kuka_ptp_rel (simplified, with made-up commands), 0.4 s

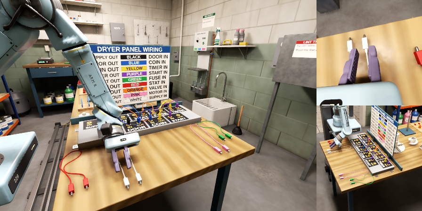R joints 15 42 8 121 -107 68 -40, 487 -220 41, 0 -81 -59, -100 0 0, 21. Torso joints 446. Base. Camera 445 -574 358, 40 85 -35, 91 -42 1

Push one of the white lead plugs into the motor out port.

PTP_REL {A1 1.35, A2 3.23, A3 -1.33, A4 -1.59, A5 -2.72, A6 -1.63, A7 2.27}
